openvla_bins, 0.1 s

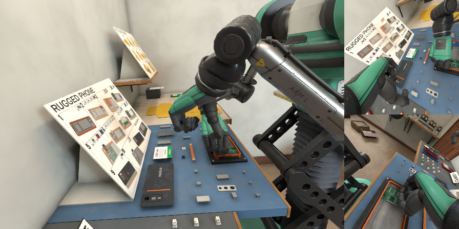R 171 124 613, 24 92 31, 1 32 -95, 0, tips 18 39 106, 19 52 108, 7 43 74, -10 41 65, -21 39 60. L 60 46 413, 19 89 42, 74 15 -65, 36, tips 15 -12 112, 15 -82 113, 6 -44 74, -10 -40 66, -22 -39 59. Base. Camera 349, -8 -94 -32

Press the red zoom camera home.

128 130 128 128 128 128 0 128 128 128 128 127 128 129 128 127 128 128 128 128 128 128 128 128 128 128 128 128 95 128 128 128 128 128 128 128 128 128 128 128 128 128 128 128 128 128 128
